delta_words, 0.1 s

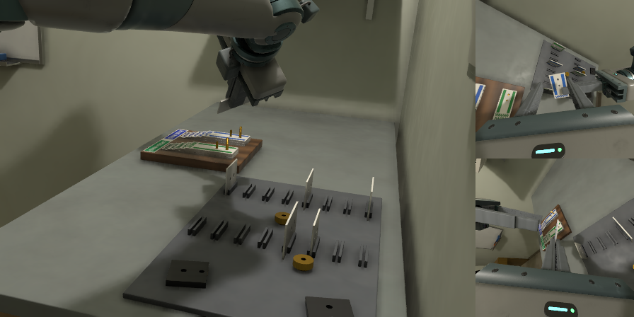R 6 165 858, -12 59 80, 47 74 -48, 1. L 18 122 920, 40 80 -44, 9 -51 -86, 63. Base. Camera 338, 2 30 95, 100 -6 0

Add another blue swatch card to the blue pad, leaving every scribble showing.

R left 4 up 6 away 17 tipaway 5 cw 3 tipleft 2 close 1 L left 1 down 1 tipaway 0 B500500500
